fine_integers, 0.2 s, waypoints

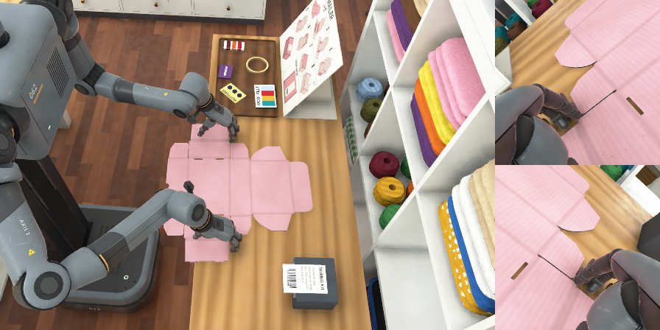R 522 -174 847, -20 -1 -98, 98 8 -21, 89, tips 17 -5 124, 28 99 125, 6 101 125, -17 100 121. L 491 194 846, -19 -1 -98, -98 -8 19, 88, tips 17 6 124, 28 -99 125, 6 -99 124, -17 -99 121. Base. Camera 587 -675 1991, 1 55 -83, 100 6 5
52205,-17377,84710,-20223,-22020,2232,8908,1701,-543,12387,2836,9903,12490,560,10127,12451,-1732,9957,12113,49086,19393,84550,22059,-20304,-2057,8810,1700,570,12359,2839,-9925,12453,560,-9855,12432,-1728,-9918,12107,0,0,0

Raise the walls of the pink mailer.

51659,-19138,84397,-20466,-21627,2295,8835,1711,-512,12361,2830,9935,12478,560,10020,12453,-1766,9937,12116,49604,17816,84134,21663,-20643,-2230,8873,1710,564,12362,2839,-9839,12497,560,-9902,12459,-1763,-9900,12109,1,0,202
